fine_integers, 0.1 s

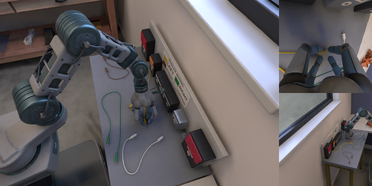R 567 -36 831, -9 -50 -86, -81 -47 36, 30, tips 0 -24 158, 24 0 157, 0 24 157, -24 0 158. Base. Camera 410 -312 1556, 23 49 -84, 91 -41 0
56691,-3602,83139,23229,-12252,2111,2971,0,-2432,15772,2411,0,15724,0,2438,15736,-2434,0,15759,0,0,0

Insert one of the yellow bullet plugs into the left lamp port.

56659,-3596,82484,23887,-12738,1813,2967,0,-2427,15775,2439,0,15704,0,2423,15708,-2501,0,15743,-4,0,5
